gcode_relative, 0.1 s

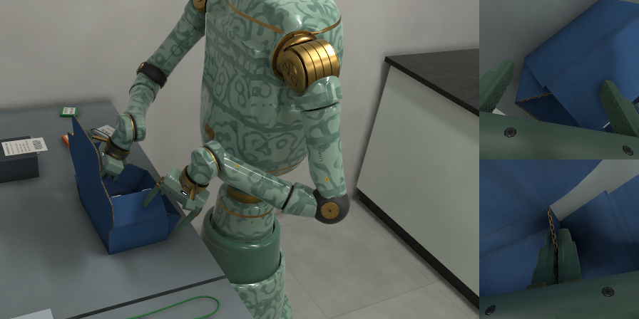R 437 -106 49, 50 -7 -86, -13 -99 1, 2. L 311 124 98, 37 -31 -88, 68 -55 48, 94. Base. Camera 731 1132 945, -44 -73 -52, -88 45 12

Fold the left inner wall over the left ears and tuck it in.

T1 G91 G1 X0.0 Y0.0 Z0.0 A0.0 B0.0 C0.0 S0.0
T2 G91 G1 X-8.8 Y-2.9 Z-1.2 A-0.4 B-0.4 C4.9 S105.4
